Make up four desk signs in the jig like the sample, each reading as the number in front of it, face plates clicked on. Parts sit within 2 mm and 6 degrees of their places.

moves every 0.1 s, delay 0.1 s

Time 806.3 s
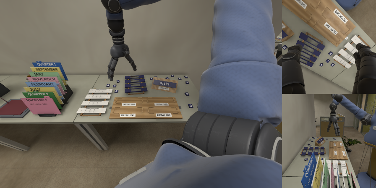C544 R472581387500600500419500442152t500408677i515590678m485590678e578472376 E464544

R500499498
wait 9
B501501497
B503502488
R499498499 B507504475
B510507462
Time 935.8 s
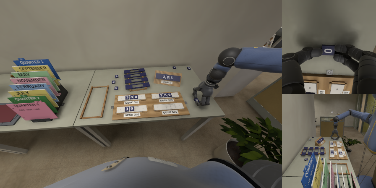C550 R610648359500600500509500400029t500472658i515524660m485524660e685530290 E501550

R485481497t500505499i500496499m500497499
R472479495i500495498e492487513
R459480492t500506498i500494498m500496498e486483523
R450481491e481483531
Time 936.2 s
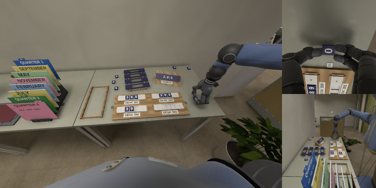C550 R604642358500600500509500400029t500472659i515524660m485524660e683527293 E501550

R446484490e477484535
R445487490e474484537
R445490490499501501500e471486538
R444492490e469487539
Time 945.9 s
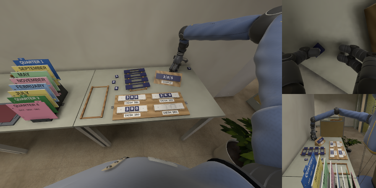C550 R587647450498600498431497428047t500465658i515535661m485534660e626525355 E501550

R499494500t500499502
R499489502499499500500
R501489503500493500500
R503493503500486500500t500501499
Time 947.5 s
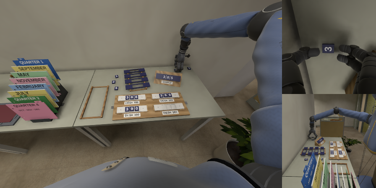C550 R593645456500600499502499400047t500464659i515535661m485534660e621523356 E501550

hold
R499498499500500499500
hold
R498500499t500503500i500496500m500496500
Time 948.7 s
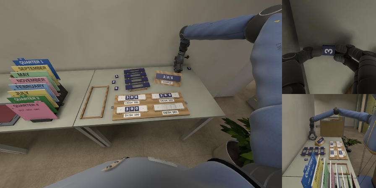C550 R592648457500600499503499400029t500472659i515523661m485523661e621525357 E501550

Rt500502498i500500499m500499499
R499498499t500505498i500499499m500499499
R499492499t500505498i500497499m500498499
R499485498m500497499
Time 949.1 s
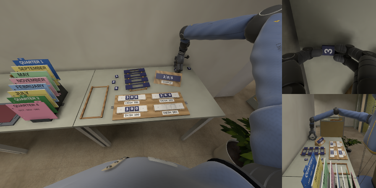C550 R592648457500600499503499400029t500472659i515523660m485523660e621525357 E501550

R497475494t500506498i500495498m500495499
R495468488500499500500
R490463478
R485465466
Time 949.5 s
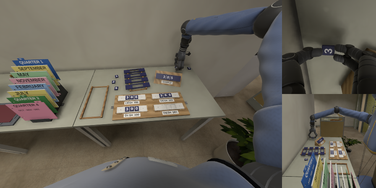C550 R591638453500600500504500400029t500472659i515523660m485523661e623520354 E501550

R481469459
R480474454
R479480451e522486480
R478483450
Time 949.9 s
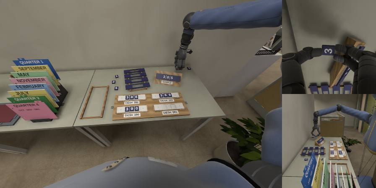C550 R583625434501600501504501400029t500472659i515523660m485523661e636509343 E501550

R477486449
R477489448499499501500
R477492449e516498486
R477494448e513497487
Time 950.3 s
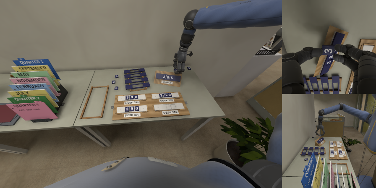C550 R574621413500600501505501400029t500472659i515523660m485523661e645506335 E501550

R476496447e511498489
R476497448e510500491
R477499448e505492492
R477502447e500485492
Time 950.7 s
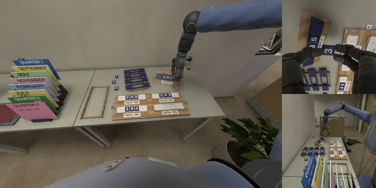C550 R565620392500600501505501400029t500472659i515523660m485523661e649503331 E501550

R476503447498499500500e500490495
R476505447e501498498
R477507449e501503501
R477510449e500504503
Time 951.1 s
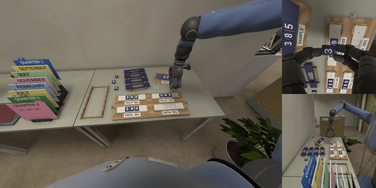C550 R556622371501600500506500400029t500472659i515523660m485523661e648500329 E501550

R477513449e497506506
R477516450e496507509
R479521454499499501500e492510512
R482524461e491515515
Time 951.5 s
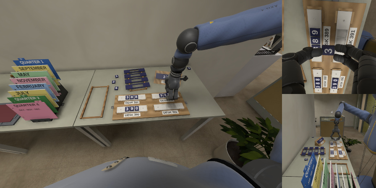C550 R547629351501600500507500400029t500472659i515523660m485523661e644502334 E501550

R487525472e494519514
R492524481e500528512
R496519490e502525508
R498513495e503516504
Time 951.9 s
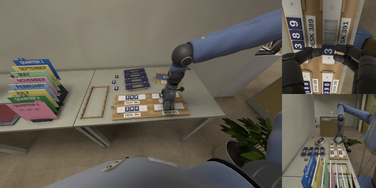C550 R544639342500600500507500400029t500472659i515523660m485523661e642510340 E501550

R498505498e502508501
hold
hold
hold
hold
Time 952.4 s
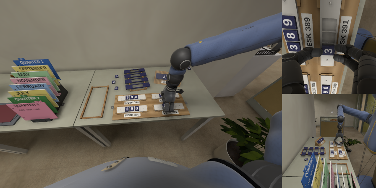C550 R544641342500600500507500400029t500472659i515523660m485523661e641511340 E501550

hold
R498499500
hold
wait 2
R500502499
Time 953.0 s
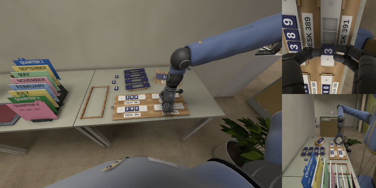C550 R543641342500600500507500400029t500472659i515523660m485523661e641512341 E501550

R500505499
R500506499
R499505500
R499503499
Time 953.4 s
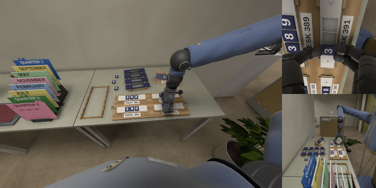C550 R544643342500600499507499400029t500472659i515523660m485523661e641513341 E501550

R499501499
hold
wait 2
Rt500503499i500498500m500497499
R499497499t500500499i500499500m500499500
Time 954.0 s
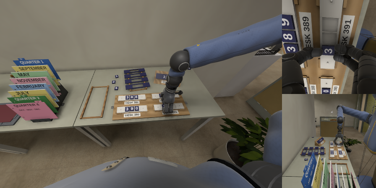C550 R543644343500600500507500400029t500472659i515523660m485523661e641514341 E501550

R499496499t500498500i500502500m500502500
R499495499t500497500i500503500m500503500
R499491499t500495500i500506500m500507500
R500486500t500493500i500510500m500510500
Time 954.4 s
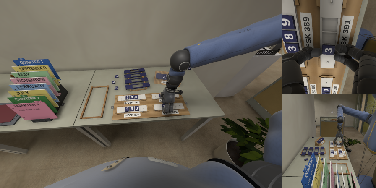C550 R544642342500600499507500400035t500469659i515526661m485526661e642513341 E501550

R505479507t500495500
R510474515m500505499
R519474527e520487477
R526478537e522491476
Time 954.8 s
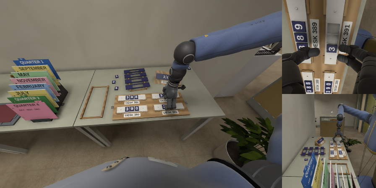C550 R547634347500600500507500400047t500464659i515534661m485534660e645509337 E501550

R529482543e521495478
R530485544
R530488544t500501500
R531491545
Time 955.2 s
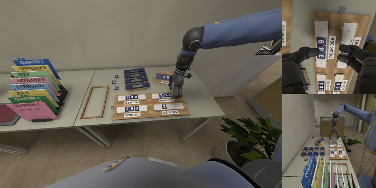C550 R561627367499600499507499400048t500464659i515534661m485534660e654506327 E501550

R531493545501499499500e507502493
R531494545e504500496
R531494545e501501499
R531496545e500502501
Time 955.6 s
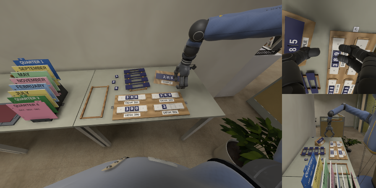C550 R572625384499600498508499400047t500465659i515534661m485534660e656507325 E501550

R531498545
R531498545
R531499544
R531500544
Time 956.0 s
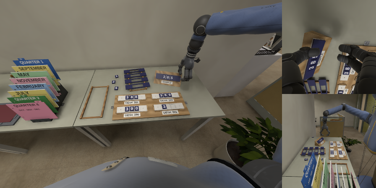C550 R587624405499600498508498400047t500465659i515534661m485534660e655508326 E501550

R530501544e488504514
R530502545e485502516
R530503546
R531504545
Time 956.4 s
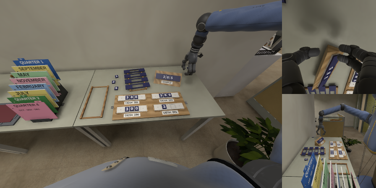C550 R599625422499600498508498400047t500465659i515534661m485534660e651509330 E501550

R531506545
R531508545
R530510544
R529513544e469517529
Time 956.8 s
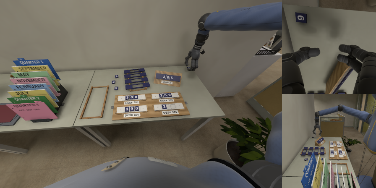C550 R614629443499600498508498400047t500465659i515534661m485534660e641514341 E501550

R527516541
R523518536
R518520527
R511520519
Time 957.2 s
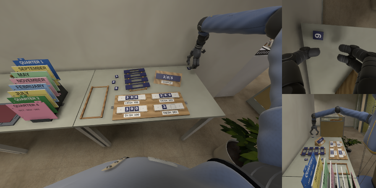C550 R625637458499600498508498400047t500465659i515534660m485534660e629522351 E501550

R506516510
R501512503
R500505500
R499501499501500499500
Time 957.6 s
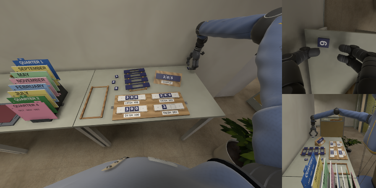C550 R627642461499600499508499400047t500465659i515534660m485534660e626526354 E501550

hold
hold
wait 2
R499498498
hold
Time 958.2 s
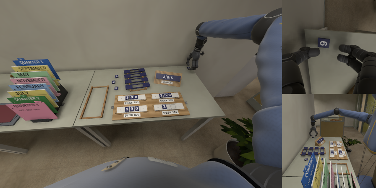C550 R627643461500600500508500400047t500465659i515534660m485534660e626526354 E501550

R500498498
hold
hold
hold
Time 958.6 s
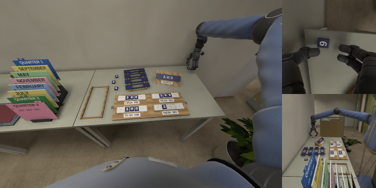C550 R627643461500600500508500400047t500465659i515534660m485534660e627526354 E501550

R502500494499500500500
R506503490498500500500
R509505489497500499500
R508507490497500499500
R504509493
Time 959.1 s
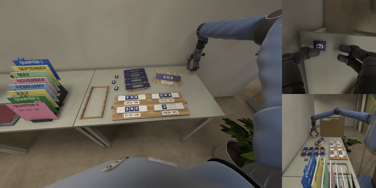C550 R629644458500600497508497400047t500465659i515534660m485534660e627527353 E501550

R501510496
R499506496
R499503493
R499502490t500498501
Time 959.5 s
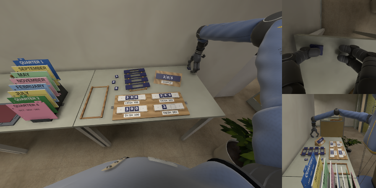C550 R631648457501600496508496400046t500466658i515534660m485534660e629528353 E501550

R500502488
R501502484t500498502
R501502482
R500501488
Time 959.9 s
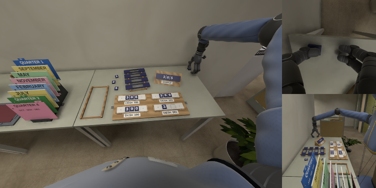C550 R631648452501600497508497400047t500465657i515534660m485534660e636526348 E501550

R499499496t500498503
R498493501
R498488503499501500500
R498489509500502500500
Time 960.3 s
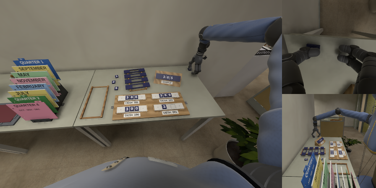C550 R631646451501600496508496400048t500464660i515534660m485534660e635525348 E501550

R498493515502504500500t500501499
R498497518503505500500
R498499517503505500500
R497499510
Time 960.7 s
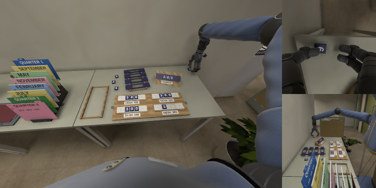C550 R631645457500600498502498400047t500464659i515534660m485534660e630527352 E501550

R498498503
hold
hold
R500498493499498500500
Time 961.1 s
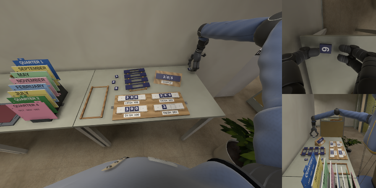C550 R630645459500600499501499400047t500464659i515534660m485534660e630528352 E501550

R500499487498496500500
R501499483497495500500
R500500484498496500500
R499505490498497500500
